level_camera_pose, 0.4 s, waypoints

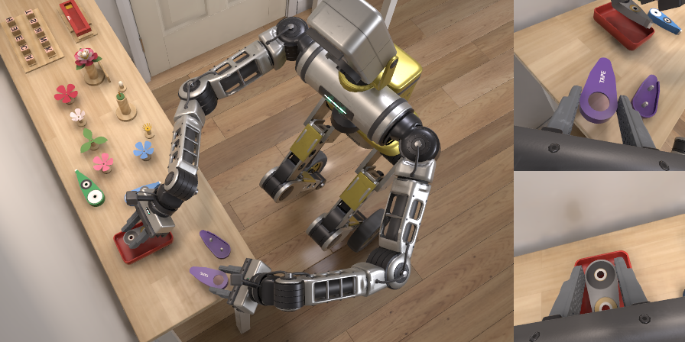R -296 1204 430, -65 67 -36, -49 -1 87, 37. L -75 1201 321, -73 62 30, 38 0 93, 44. Base. Camera 1272, 1 89 45, 100 -1 0
R426801358435567464451499587037 L481800330427562530538500593044 B500500500

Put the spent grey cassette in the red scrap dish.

R424808356435567464451499587031 L481800330427562530538500593034
